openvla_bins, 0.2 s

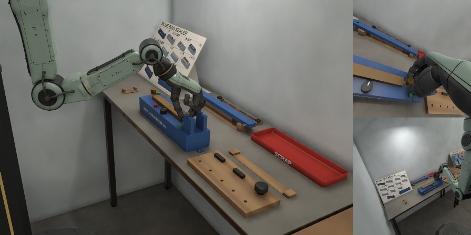R 33 -18 1336, -1 90 44, 98 -8 18, 17, tips 13 38 148, 32 75 150, 8 72 149, -14 52 67. Base. Camera 671, 2 -90 -43

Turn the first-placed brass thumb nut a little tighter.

128 128 128 128 128 128 63 131 124 128 128 130 128 128 133 128 128 127 133 128 128 128
